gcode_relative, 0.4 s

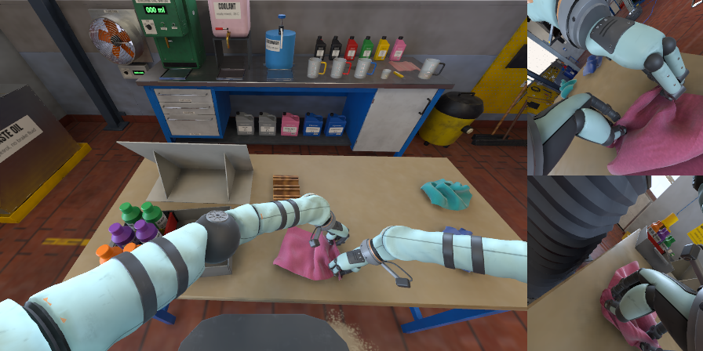R 291 -232 869, 0 0 -100, 1 100 0, 0, tips 16 37 102, 18 51 105, 5 48 105. L 385 -233 870, 0 0 -100, 1 100 0, 0, tips 15 -35 103, 18 -48 106, 1 -45 105. Base. Head 0 45. Camera 85 -3 1505, 69 0 -72, 0 -100 0

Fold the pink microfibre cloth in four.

T1 G91 G1 X-1.0 Y-1.8 Z6.5
T2 G91 G1 X-0.8 Y-1.7 Z5.8 A0.0 B0.0 C-0.3 S0.0
